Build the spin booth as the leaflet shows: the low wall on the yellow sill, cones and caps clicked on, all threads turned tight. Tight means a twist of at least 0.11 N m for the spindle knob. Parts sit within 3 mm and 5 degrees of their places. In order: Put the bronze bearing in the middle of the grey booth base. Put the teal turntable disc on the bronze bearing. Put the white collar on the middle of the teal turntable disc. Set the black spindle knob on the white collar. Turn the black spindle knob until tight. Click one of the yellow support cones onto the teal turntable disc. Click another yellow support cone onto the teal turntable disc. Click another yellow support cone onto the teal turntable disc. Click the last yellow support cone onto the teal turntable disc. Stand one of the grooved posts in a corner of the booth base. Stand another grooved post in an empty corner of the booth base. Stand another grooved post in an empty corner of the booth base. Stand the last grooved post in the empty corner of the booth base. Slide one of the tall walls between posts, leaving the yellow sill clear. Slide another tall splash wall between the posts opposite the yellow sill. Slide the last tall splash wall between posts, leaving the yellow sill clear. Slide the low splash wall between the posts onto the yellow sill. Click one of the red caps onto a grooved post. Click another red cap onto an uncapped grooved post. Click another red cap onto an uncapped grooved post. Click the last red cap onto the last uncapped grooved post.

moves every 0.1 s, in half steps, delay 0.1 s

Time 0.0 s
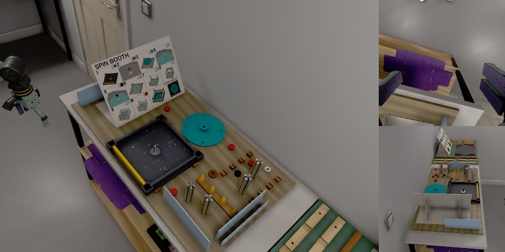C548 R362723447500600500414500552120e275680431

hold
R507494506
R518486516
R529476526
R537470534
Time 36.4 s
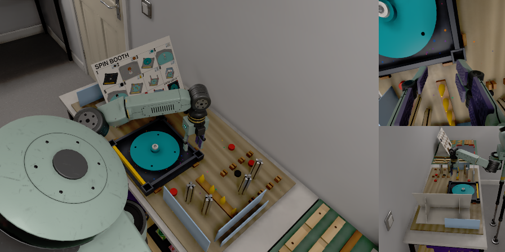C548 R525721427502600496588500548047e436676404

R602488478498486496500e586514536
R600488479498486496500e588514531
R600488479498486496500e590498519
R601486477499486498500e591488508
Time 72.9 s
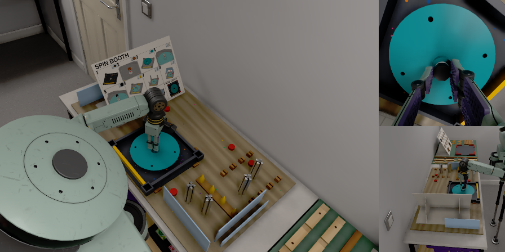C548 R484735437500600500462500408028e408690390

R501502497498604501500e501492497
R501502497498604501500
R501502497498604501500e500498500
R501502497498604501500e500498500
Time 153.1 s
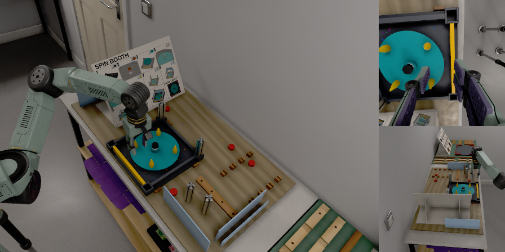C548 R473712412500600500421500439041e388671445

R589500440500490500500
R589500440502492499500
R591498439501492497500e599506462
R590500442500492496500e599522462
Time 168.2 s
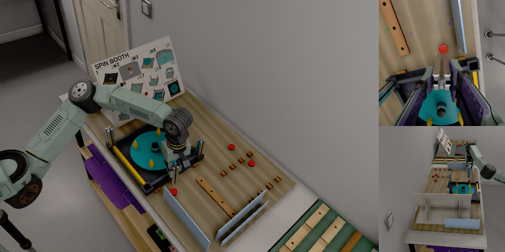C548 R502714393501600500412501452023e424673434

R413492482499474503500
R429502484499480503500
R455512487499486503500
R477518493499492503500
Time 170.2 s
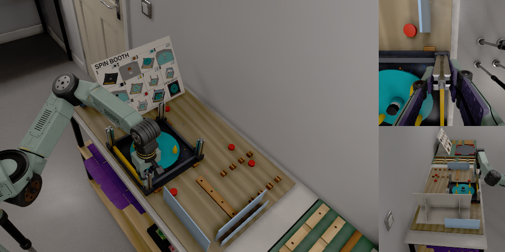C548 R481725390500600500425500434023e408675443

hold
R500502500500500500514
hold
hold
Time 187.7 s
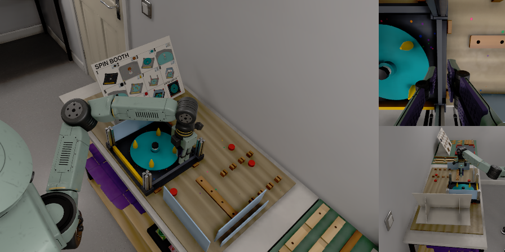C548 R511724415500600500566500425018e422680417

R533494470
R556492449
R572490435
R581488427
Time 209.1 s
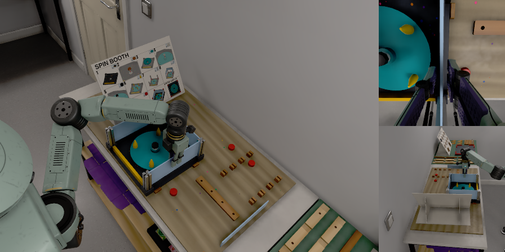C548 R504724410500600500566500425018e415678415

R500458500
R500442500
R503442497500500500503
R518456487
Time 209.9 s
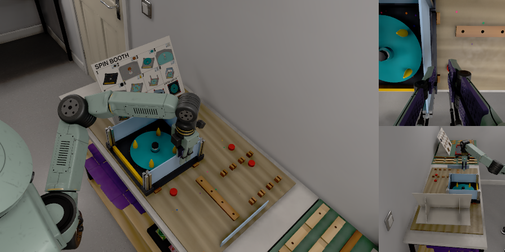C548 R513711403500600500566500425021e424671412

R585530436e595532506
R585532436e597534501
R585532436e594520489
R584530438
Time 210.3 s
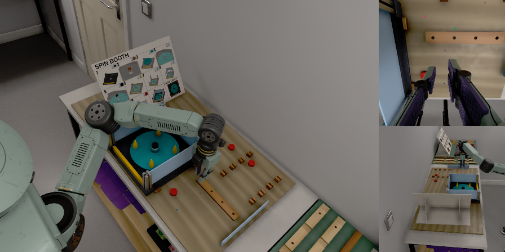C548 R532718390499600500566500425021e444675412

R586532437
R586532437
R584532438
R586530437
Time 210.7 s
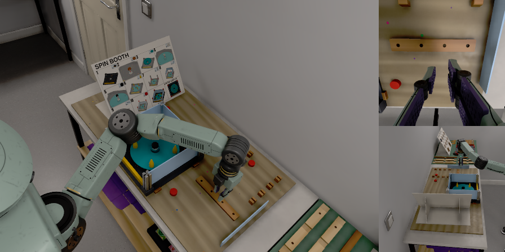C548 R550724376499600500566500425021e463677406

R585530440
R575528447
R563524454
R546516466
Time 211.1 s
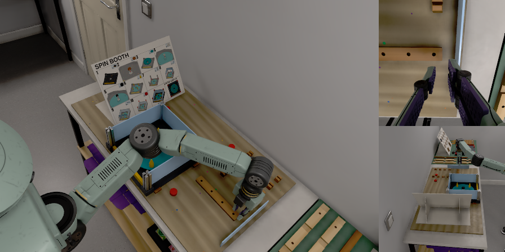C548 R566731363499600500566500425021e481681395

R530510480
R514504492
R504502498
hold
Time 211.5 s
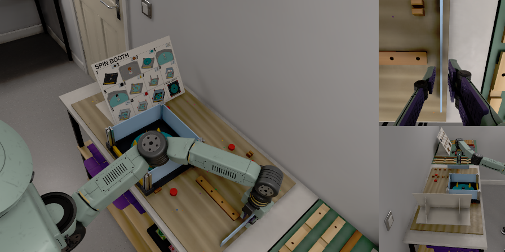C548 R572733359500600500566500425021e488683390

hold
hold
R500514500
R500528500
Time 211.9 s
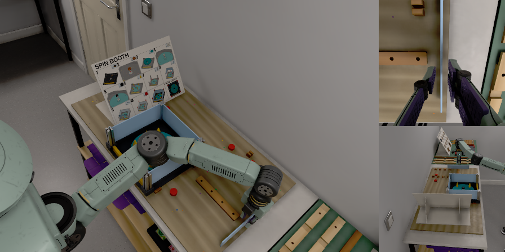C548 R572733359500600500566500425021e487683390

R501542502
R501544502
R500538500
R499526498
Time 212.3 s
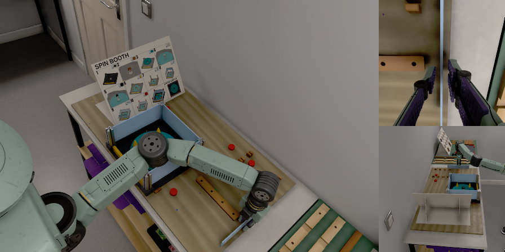C548 R572742359500600500566500425021e488686392

hold
R500504500
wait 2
R500500500500500500479
hold
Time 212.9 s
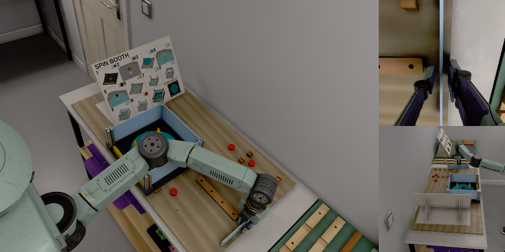C548 R572744359500600500566500425021e488688392

hold
hold
hold
hold
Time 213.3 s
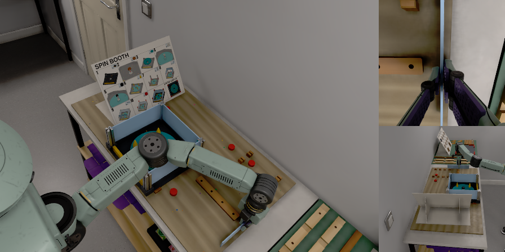C548 R572744359500600500566500425004e488688392

hold
hold
hold
hold
R500484500
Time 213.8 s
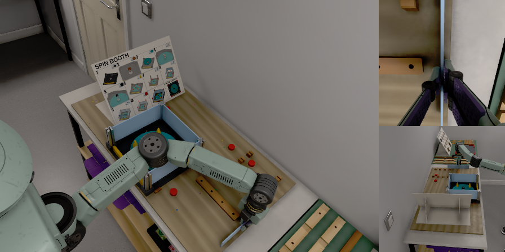C548 R572744359500600500566500425003e488688392

R500466500
R500440500500504500500
R498418501500508500500
R487404506500512500500
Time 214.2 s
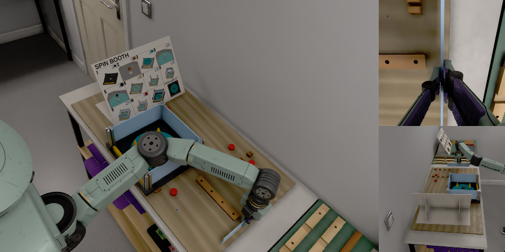C548 R572735359500600500565500424003e487685391

R471402513500516500500
R450412525501522502500
R431426533501530502500
R418450541501534502500
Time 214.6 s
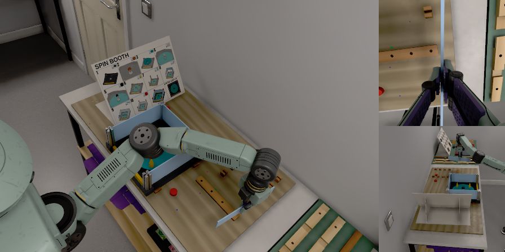C548 R564715363500600500554500416003e482676391

R405466547499536503500
R399480549499536503500e412504559
R398486550499538503500
R399490549499538503500
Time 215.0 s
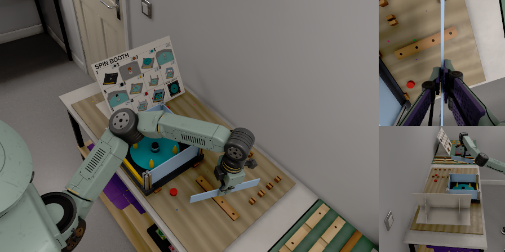C548 R544708373501600500530500405003e465673402

R399490549499538503500
R398488550499538503500
R398488550499538503500
R400490551499538503500e402512522
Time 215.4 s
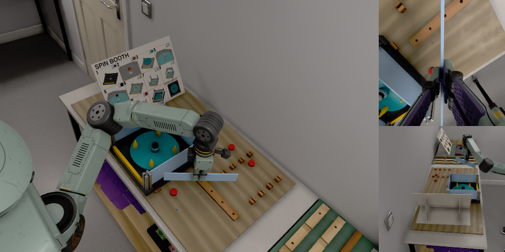C548 R523705384501600500502500400003e446675412

R402490550501538502500e398504513
R398488550501538502500e392496502
R399488548499536503500e392494494
R398488550499538503500e390490484
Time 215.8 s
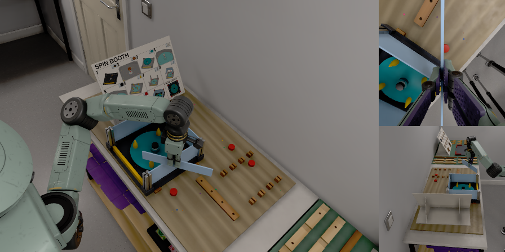C548 R502703394501600500474501403003e424677415

R401488549499538503500e394490477
R401488549499536503500e398494473
R401490549501536502500e402498467
R401494549500536500500e406500461
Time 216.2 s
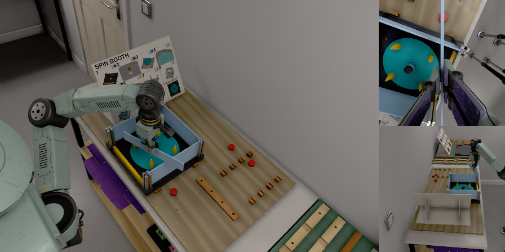C548 R480700405500600500449500414003e400675411

R403502548499536503500e406496452
R418516541499532503500e423500455
R433530532501526502500e435508463
R461536520500516500500e456502471
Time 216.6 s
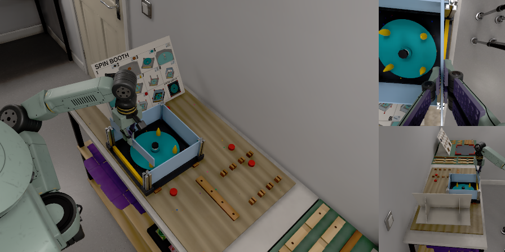C548 R461702414500600500429500429003e381676402

R483532510500508500500e477500484
R496518502500504500500
R500506500
hold
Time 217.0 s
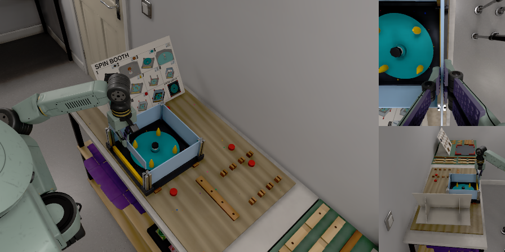C548 R458707416500600500425500434003e375677398

hold
R500508500
R497516499
R497518499
R498514501
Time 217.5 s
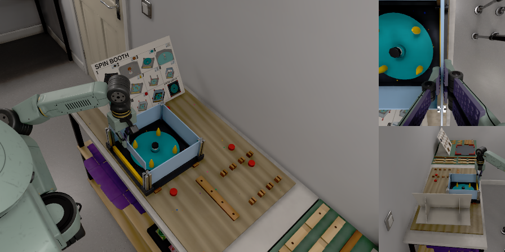C548 R458709416500600500425500434003e374678399

R498512501
R500512500
R500512500
R500510500
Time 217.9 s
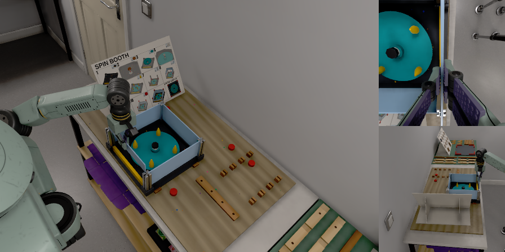C548 R457712416500600500425500434003e373679399

hold
hold
hold
R500490500
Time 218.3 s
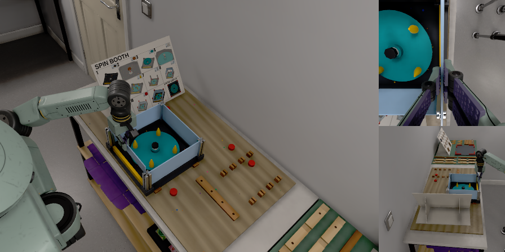C548 R457713416499600501425500434003e373679399

R500478500
R500470500
R500468500
R500472500
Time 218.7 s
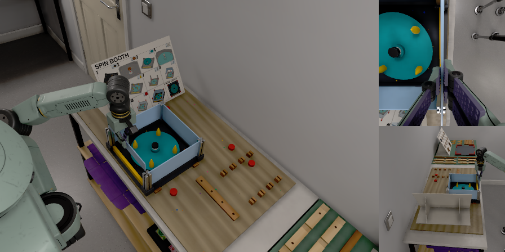C548 R457708416500600500425500434003e374678399

R500480500
R500490500
hold
hold
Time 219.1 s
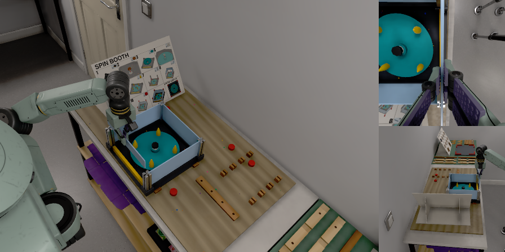C548 R457705416500600500425500434003e375676398

R502514499
R502526499497500497500
R502528499
R500522500
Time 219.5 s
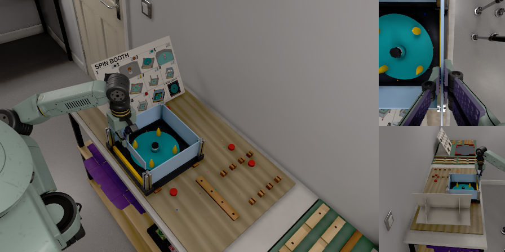C548 R458708416501600498425500434003e374678399

R499516498
R500514500
R500514500
R500512500
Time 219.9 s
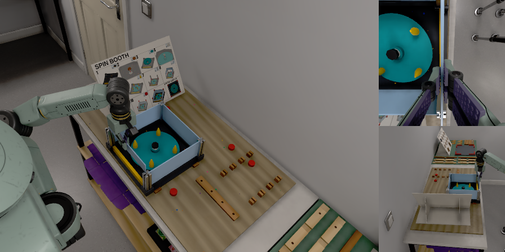C548 R458712416501600498425500434003e373680399

R500506500
hold
hold
R500506500
R500514500
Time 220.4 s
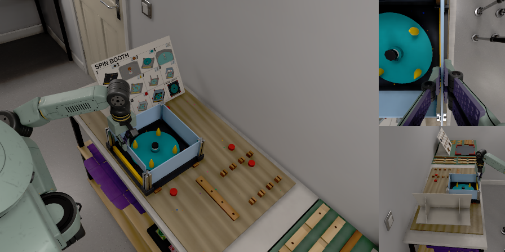C548 R458713416501600498425500434003e373681399

R500522500e494502496
R500528500e492508497
R500540500
R500552500
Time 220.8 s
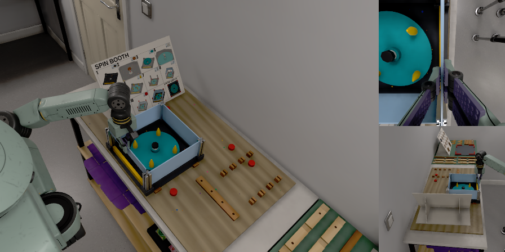C548 R458718416501600498425500434003e372682399

R500558500
R500558500
R500548500
R499538498
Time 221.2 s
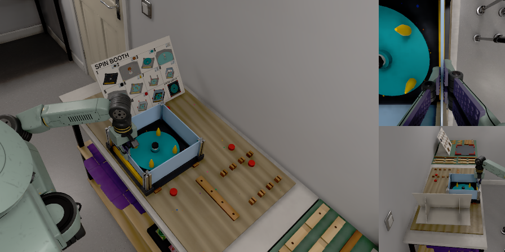C548 R458730416501600498425500434003e370688400

R500528500
R500518500
R500508500
hold
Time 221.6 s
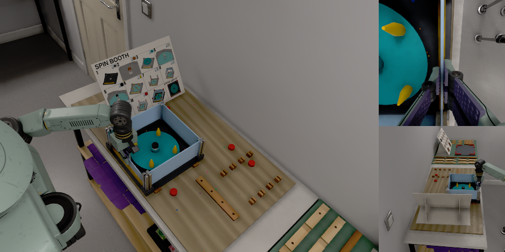C548 R458736416501600498425500434003e370692401

hold
R498504501500500500512
hold
R500502500
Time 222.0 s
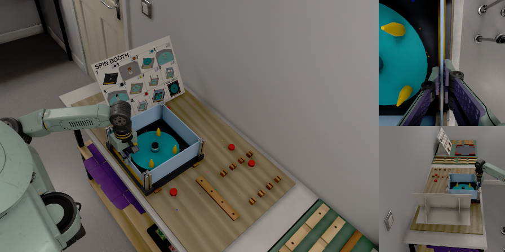C548 R458736416502600498425500434007e369692401

hold
hold
hold
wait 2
R500480500
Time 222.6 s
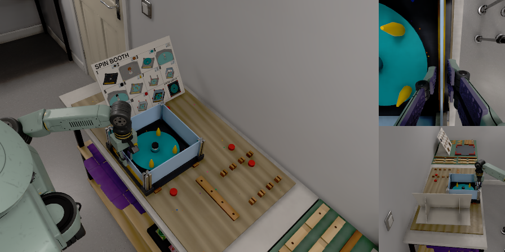C548 R458736416502600498425500434018e369692401

R500460500
R500444500
R502434499500500500529
R512426492
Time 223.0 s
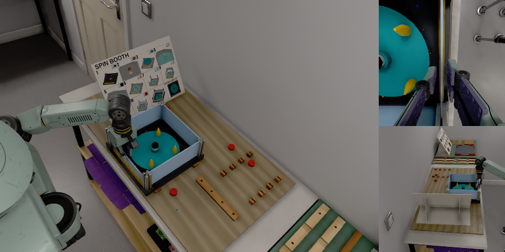C548 R458727416502600498425500434018e370689400

R528426485
R549434473501500502500
R571446464
R587462455e582462531
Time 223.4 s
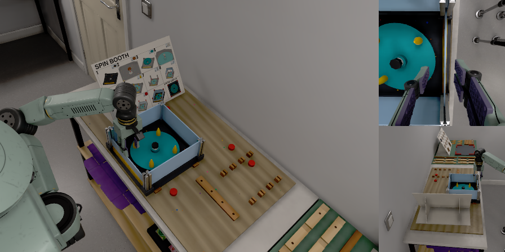C548 R465712412501600499425500434046e377679401

R594476451e591478538
R594488451500500500500e590478530
R594494449
R594506449502500499500e595486521
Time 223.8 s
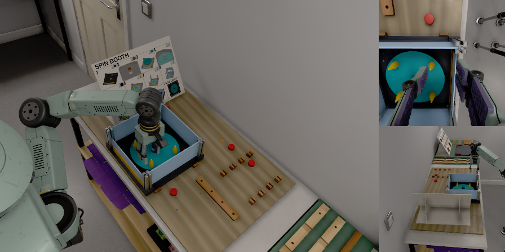C548 R485707401500600499425499434047e396672408

R589520454e596508527
R574544460e579518524
R555564471
R536584482
